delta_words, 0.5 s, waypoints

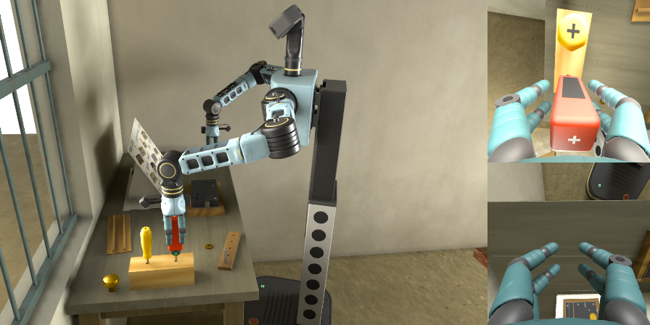R -139 729 1803, -1 100 1, 13 1 -99, 28, tips 19 -22 131, 19 22 131, -19 22 131, -19 -22 131. L -189 660 972, -1 100 1, -25 -1 97, 54, tips 19 35 131, 19 -35 131, -19 -36 130, -19 35 131. Base. Camera 830, 1 40 92, 100 -2 0

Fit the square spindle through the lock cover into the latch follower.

R right 0 open 1t500499500i500500500m500500500r500500500 L up 27t500499500i500499500m500500500r500501500
